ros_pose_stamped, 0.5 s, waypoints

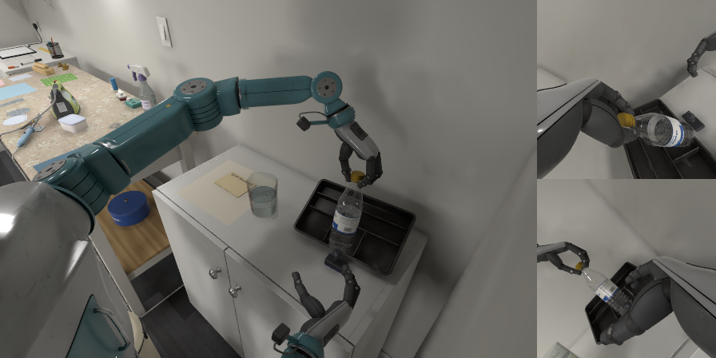R 530 205 117, -7 100 -1, 100 7 0, 90, tips 15 -6 124, 21 100 125, 4 99 125. L 633 386 223, 1 -1 -100, -77 64 -1, 17, tips 15 -32 124, 22 -62 124, 4 -64 125. Camera 426 -170 655, 0 80 -60, 100 -3 -3
right_pose: {position: {x: 0.5296, y: 0.2045, z: 0.1173}, orientation: {x: -0.484, y: -0.519, z: -0.478, w: 0.517}}
right_gripper: {position: 0.0901}
right_thumb: {thumb_x: 0.0148, thumb_y: -0.0056, thumb_z: 0.1240}
right_index: {index_x: 0.0209, index_y: 0.0996, index_z: 0.1250}
right_middle: {middle_x: 0.0043, middle_y: 0.0994, middle_z: 0.1253}
left_pose: {position: {x: 0.6331, y: 0.3857, z: 0.2231}, orientation: {x: -0.423, y: 0.906, z: -0.005, w: 0.002}}
left_gripper: {position: 0.0165}
left_thumb: {thumb_x: 0.0148, thumb_y: -0.0318, thumb_z: 0.1236}
left_index: {index_x: 0.0217, index_y: -0.0624, index_z: 0.1237}
left_middle: {middle_x: 0.0036, middle_y: -0.0642, middle_z: 0.1246}

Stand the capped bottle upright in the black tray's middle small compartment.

right_pose: {position: {x: 0.5297, y: 0.2046, z: 0.1168}, orientation: {x: -0.484, y: -0.519, z: -0.478, w: 0.517}}
right_gripper: {position: 0.0900}
right_thumb: {thumb_x: 0.0148, thumb_y: -0.0055, thumb_z: 0.1240}
right_index: {index_x: 0.0208, index_y: 0.0996, index_z: 0.1250}
right_middle: {middle_x: 0.0044, middle_y: 0.0996, middle_z: 0.1253}
left_pose: {position: {x: 0.6319, y: 0.3841, z: 0.2274}, orientation: {x: -0.422, y: 0.907, z: -0.001, w: 0.001}}
left_gripper: {position: 0.0016}
left_thumb: {thumb_x: 0.0155, thumb_y: -0.0528, thumb_z: 0.1155}
left_index: {index_x: 0.0200, index_y: -0.0509, index_z: 0.1201}
left_middle: {middle_x: 0.0044, middle_y: -0.0551, middle_z: 0.1211}
